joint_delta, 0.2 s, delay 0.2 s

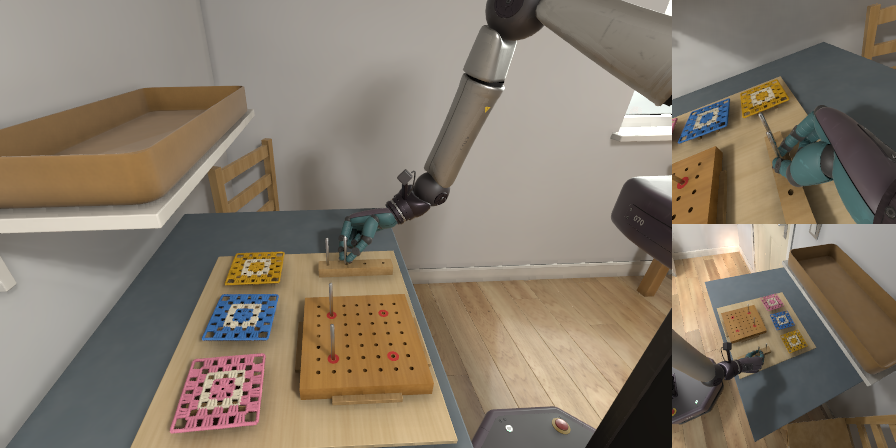R joints 48 69 2 94 112 50 -99, 547 -241 848, 45 63 -63, 81 -58 0, 0, tips 15 39 124, 16 55 126, 7 44 68, -10 40 60, -21 40 54. Torso joints 764. Base. Camera 591 362 1263, -3 -87 -49, -100 4 -1

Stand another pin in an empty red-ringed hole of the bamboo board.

R500472500517493496513500t502508497i502491497m500500496r500501497l500501498 B500500500
